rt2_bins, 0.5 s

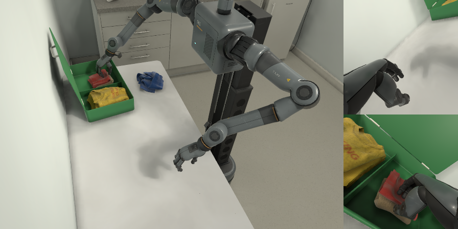R 545 -484 58, -9 0 -100, 99 6 -9, 28, tips 17 25 123, 26 69 125, 6 69 125, -15 69 121. L 363 388 137, 0 0 -100, -99 17 0, 46, tips 17 -16 123, 26 -78 124, 6 -79 125, -15 -78 121. Base. Camera 724 977 1106, -30 -65 -70, -93 38 5

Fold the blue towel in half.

0 128 128 146 128 129 128 151 128 124 128 128 132 128 128 132 128 128 132 128 128 128 128 128 128 128 133 128 128 128 128 128 128 128 128 128 128 128 128 128 128 128
